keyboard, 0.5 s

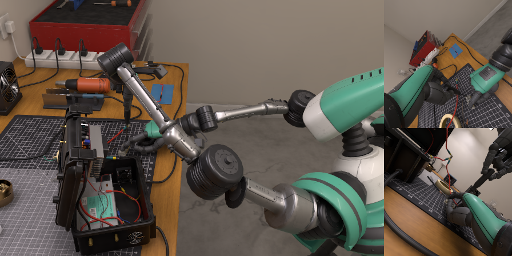R -125 692 868, -51 86 -3, -85 -52 -6, 0, tips 33 78 94, 29 110 121, 5 40 64, -10 37 59, -22 37 55. L -158 528 880, -10 99 8, -5 8 -100, 2, tips 15 -37 124, 15 -63 125, 7 -45 63, -10 -43 56, -22 -42 51. Camera 685, 2 56 83, 100 -3 0

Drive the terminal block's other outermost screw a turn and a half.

R> index 0 1 0 L> a1 r10 s2 i1 q8 x2 thumb 1 -1 -1 index 1 0 1
